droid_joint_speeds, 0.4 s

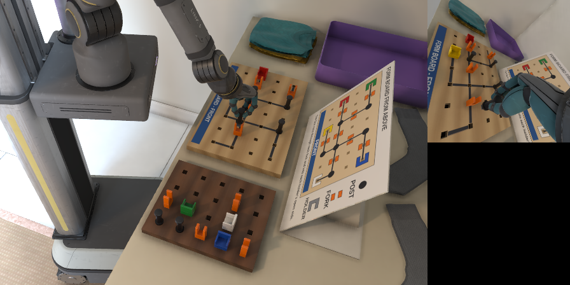R joints 50 22 25 132 -101 -21 52, 416 -62 887, 0 0 -100, 90 43 0, 6, tips 13 28 104, 18 47 106, 3 45 105. Torso joints 579. Base. Camera 304 -762 1573, 4 65 -76, 100 0 6

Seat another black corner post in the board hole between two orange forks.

[-0.64, 0.33, -0.23, -0.06, 1.65, 0.09, -1.38, 1.00, 0.000, 0.000, 0.000, 0.000, 0.000, 0.000, 0.000, 0.000, 0.000, 0.000, 0.000, 0.000, 0.000]
